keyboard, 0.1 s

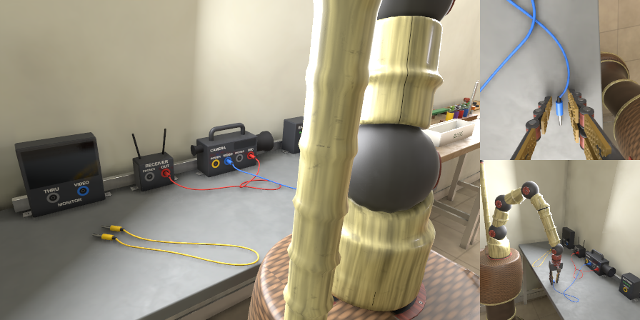R 253 506 856, -14 99 -7, 44 0 -90, 30. Base. Camera 529, 1 39 92, 100 -2 0

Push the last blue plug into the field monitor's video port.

> x30
